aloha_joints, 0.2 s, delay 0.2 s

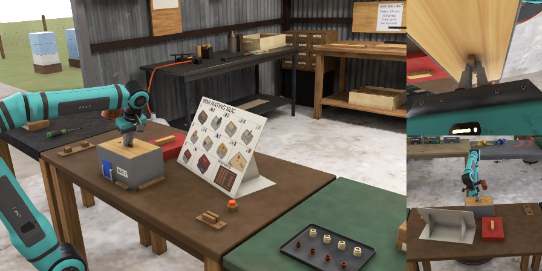R joints 13 -23 117 24 90 -100, 416 9 146, 2 41 -91, -100 6 0, 11. Base. Camera -439 -1208 673, 68 65 -34, 67 -74 -6
[0.229, -0.404, 2.047, 0.414, 1.572, -1.751, 0.10, 0.000, 0.000, 0.000]

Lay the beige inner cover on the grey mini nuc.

[0.231, -0.405, 2.048, 0.416, 1.572, -1.753, 0.33, 0.000, 0.000, 0.000]
